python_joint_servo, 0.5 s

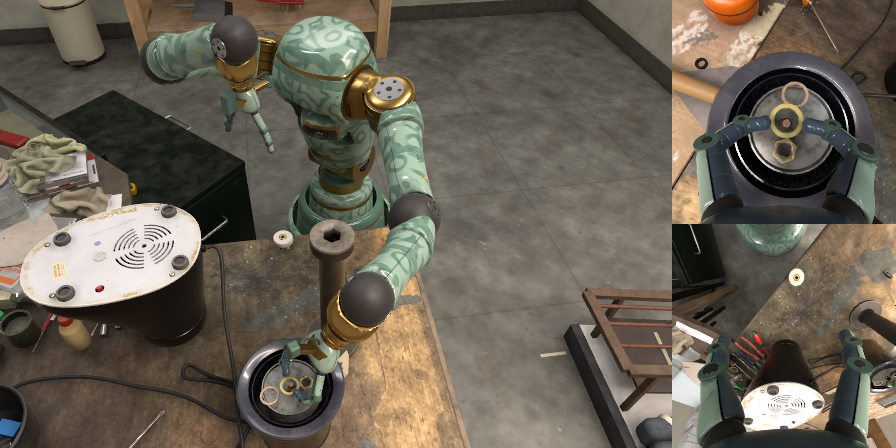R joints 120 5 -66 87 109 -115 0, 353 58 267, 0 0 -100, 0 100 0, 83, tips 0 -50 96, 0 49 97. L joints 83 44 -31 51 70 -78 59, 611 354 139, 60 -28 -75, -42 -91 0, 22, tips 0 18 84, 0 -14 85. Torso joints 186. Camera 819 583 776, -56 -41 -72, -60 80 1
right.servo_j([2.100, 0.082, -1.152, 1.513, 1.902, -2.014, 0.003])
right.gripper.move(0.083)
right.move_thumb(0.000, -0.050, 0.096)
right.move_index(0.000, 0.049, 0.097)
left.servo_j([1.455, 0.762, -0.544, 0.892, 1.224, -1.362, 1.023])
left.gripper.move(0.022)
left.move_thumb(0.000, 0.018, 0.084)
left.move_index(0.000, -0.014, 0.085)
torso.move(0.186)

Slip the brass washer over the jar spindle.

left.servo_j([1.403, 0.770, -0.533, 0.915, 1.231, -1.333, 1.018])
left.gripper.move(0.007)
left.move_thumb(0.000, 0.016, 0.083)
left.move_index(0.000, -0.010, 0.083)
